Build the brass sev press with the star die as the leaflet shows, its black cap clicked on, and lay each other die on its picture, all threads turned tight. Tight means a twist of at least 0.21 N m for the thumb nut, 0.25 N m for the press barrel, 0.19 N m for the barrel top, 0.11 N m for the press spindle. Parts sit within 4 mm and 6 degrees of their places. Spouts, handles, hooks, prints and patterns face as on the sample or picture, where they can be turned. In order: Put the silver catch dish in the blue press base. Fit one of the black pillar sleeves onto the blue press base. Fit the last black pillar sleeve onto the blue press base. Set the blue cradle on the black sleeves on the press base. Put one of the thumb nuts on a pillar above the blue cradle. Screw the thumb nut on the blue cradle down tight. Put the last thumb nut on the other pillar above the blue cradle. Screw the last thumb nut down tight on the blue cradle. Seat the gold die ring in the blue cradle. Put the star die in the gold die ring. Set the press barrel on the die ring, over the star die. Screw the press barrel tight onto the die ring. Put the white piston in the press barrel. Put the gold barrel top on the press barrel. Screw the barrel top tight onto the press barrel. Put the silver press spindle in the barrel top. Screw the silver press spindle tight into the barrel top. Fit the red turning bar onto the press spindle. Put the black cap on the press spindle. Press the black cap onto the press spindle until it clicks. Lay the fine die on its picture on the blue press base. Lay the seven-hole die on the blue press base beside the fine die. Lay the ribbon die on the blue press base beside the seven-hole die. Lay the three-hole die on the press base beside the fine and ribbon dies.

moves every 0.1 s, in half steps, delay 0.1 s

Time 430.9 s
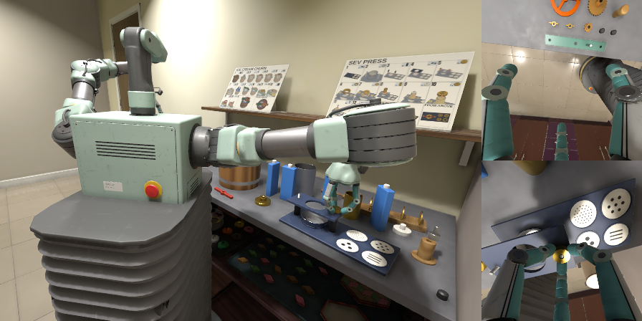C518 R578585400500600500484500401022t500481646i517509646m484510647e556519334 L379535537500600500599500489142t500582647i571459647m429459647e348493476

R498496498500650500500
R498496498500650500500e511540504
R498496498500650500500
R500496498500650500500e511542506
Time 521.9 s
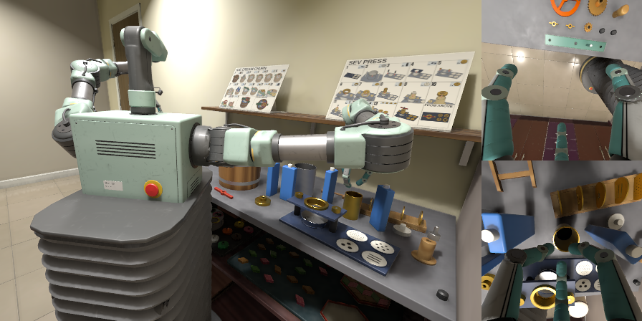C518 R604574431516598511527507404027t500479647i519511646m481511647e573527356 L379535537500600500599500489142t500582647i571459647m429459647e348493476

R620502553506438480500t500506498i493496497m508496497e523520556
R620504535504434481500t500501500i499499500m501499500e520518551
R606512499498436484500t500504499i496497498m504497498
R587518468495442489500t500498501i503502502m497501502
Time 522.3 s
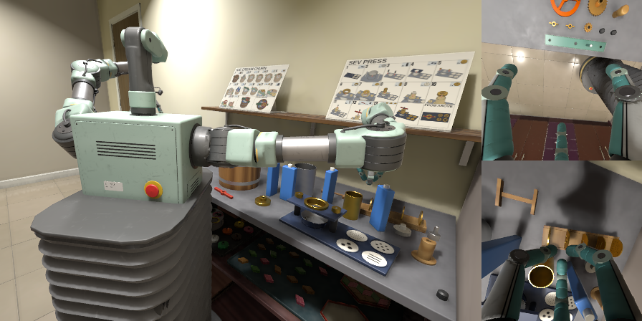C518 R625575439520596521560505420018t500483646i514508645m485509645e578530366 L379535537500600500599500489142t500582647i571459647m429459647e348493476

R561522450491454496500i502501501m498501501
R538520449492468500500
R517512466494482501500
R506504482496492499500
